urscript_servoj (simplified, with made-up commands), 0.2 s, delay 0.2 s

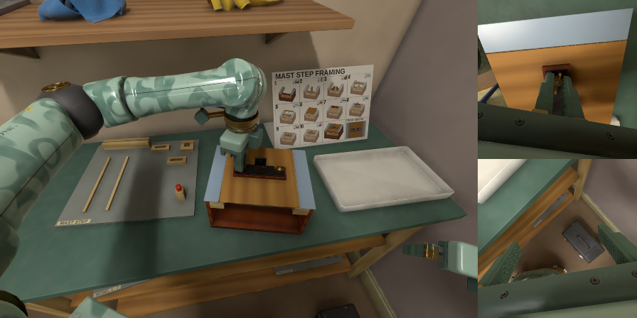R joints 34 68 -39 132 76 -94 82, 442 -311 103, 42 1 -91, 0 -100 -1, 110. L joints 90 34 -81 100 122 -117 11, 498 143 166, 0 0 -100, 100 -6 0, 11. Torso joints 283. Base. Head 20 46. Camera 164 27 551, 65 24 -72, 34 -94 0
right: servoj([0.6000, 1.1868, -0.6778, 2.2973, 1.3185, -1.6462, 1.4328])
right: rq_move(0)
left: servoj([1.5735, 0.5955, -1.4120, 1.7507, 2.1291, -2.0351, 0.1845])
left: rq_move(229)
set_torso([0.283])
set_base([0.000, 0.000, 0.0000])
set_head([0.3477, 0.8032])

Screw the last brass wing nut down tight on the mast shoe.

right: servoj([0.6007, 1.1846, -0.6788, 2.2959, 1.3183, -1.6478, 1.4329])
left: servoj([1.4611, 0.5753, -1.2706, 1.7481, 2.1325, -2.1810, -0.6322])
left: rq_move(255)
set_base([0.000, 0.000, -0.0002])
